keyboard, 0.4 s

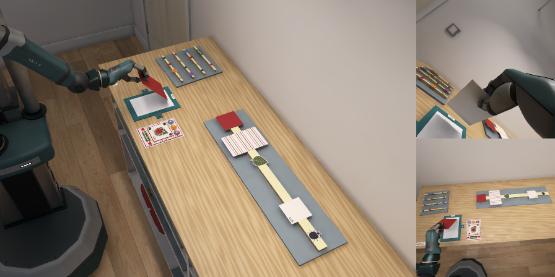R -236 927 1173, 65 70 29, 64 -71 28, 0, tips 15 39 123, 21 53 125, 4 52 124. Base. Camera 1063, 0 73 68, 100 0 0

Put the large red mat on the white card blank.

> d6 f12 w5 B 0 0 -0.1
